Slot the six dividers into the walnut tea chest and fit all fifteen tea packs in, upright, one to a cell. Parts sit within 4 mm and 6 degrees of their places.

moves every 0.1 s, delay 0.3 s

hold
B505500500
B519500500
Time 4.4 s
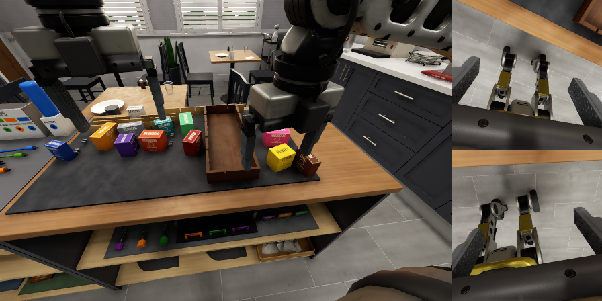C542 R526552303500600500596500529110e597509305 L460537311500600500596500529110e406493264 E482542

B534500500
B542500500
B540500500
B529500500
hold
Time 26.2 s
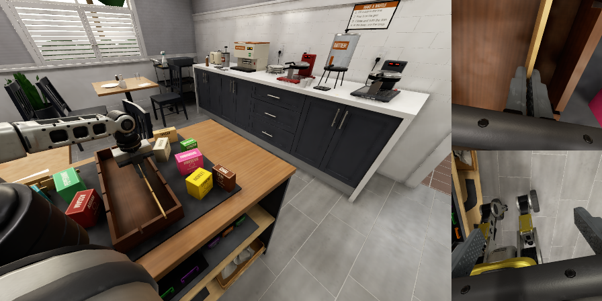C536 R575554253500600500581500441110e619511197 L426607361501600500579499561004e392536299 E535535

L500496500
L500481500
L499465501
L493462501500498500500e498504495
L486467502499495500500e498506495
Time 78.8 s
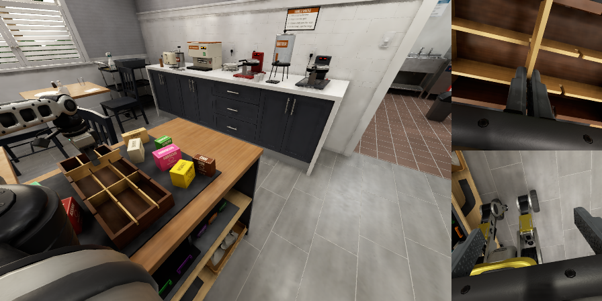C536 R574554253500600500581500441110e619511197 L385596365501600502421500562004e389530293 E535535

L499503500501500499500
L499505500
L500506500501500499500
L500505500
L500504500
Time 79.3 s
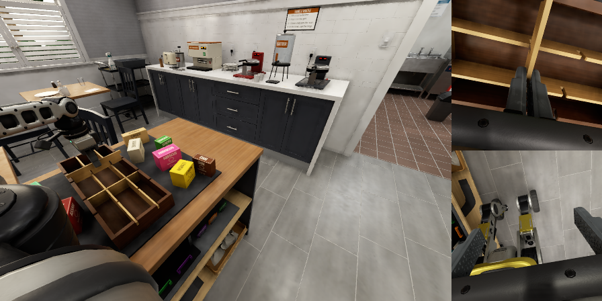C536 R574554253500600500581500441110e619511198 L386597365502600502421500561004e389530293 E535535

L499502498
L498501497
L498501498499500501500
hold
L500503500497500502500
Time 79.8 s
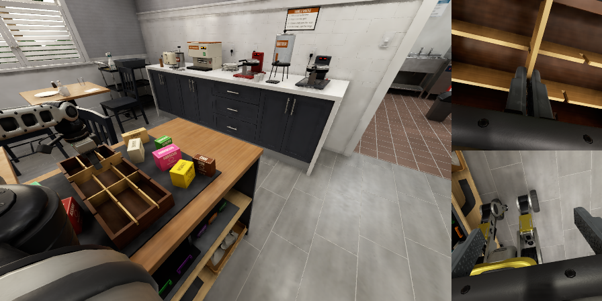C536 R574554253500600500581500441110e619511197 L385600365503600503421500561004e389531292 E535535

L500504500497500502500
L500504500
L500504501
L500503501
L500503501
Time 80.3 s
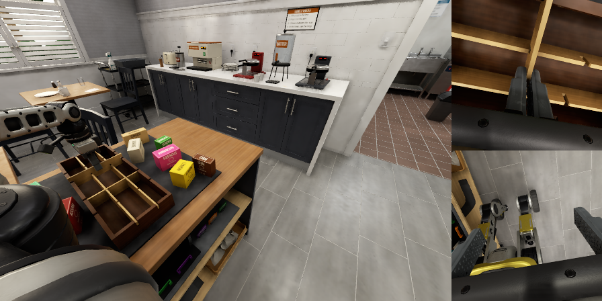C536 R574554253500600500581500441110e619511197 L385601365501600500421500561004e390531294 E535535

L500502500
L501502498
L501502499
L500504500
L500507501
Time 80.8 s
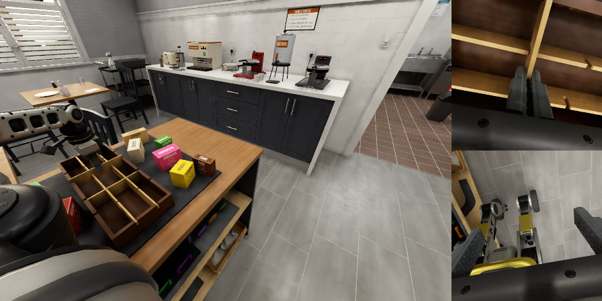C536 R574554253500600500581500441110e619511197 L385602365500600500421500561004e390531295 E535535

L500510501
L500509500
L500506500
L500503500
hold
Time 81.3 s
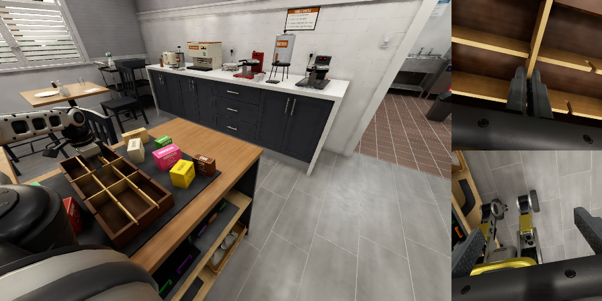C536 R574554253500600500581500441110e619511197 L385606365500600500421500561004e391531296 E535535

hold
L500501500500500500515
hold
hold
hold
